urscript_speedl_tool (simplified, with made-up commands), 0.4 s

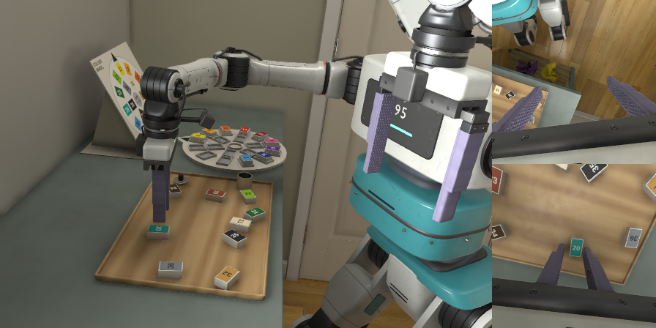R -131 486 813, 0 100 0, 2 0 -100, 37. L 237 266 553, 0 100 0, 41 0 -91, 128. Base. Camera 551, 3 41 91, 100 -8 0

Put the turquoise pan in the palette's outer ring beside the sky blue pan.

right: speedl(in_tool([-0.006, 0.012, 0.004, 0.01, 0.02, -0.04]), a=5)
right: rq_move(181)
left: speedl(in_tool([0.000, 0.000, 0.000, 0.00, 0.00, 0.00]), a=5)
left: rq_move(0)
set_base([0.000, 0.000, 0.000])
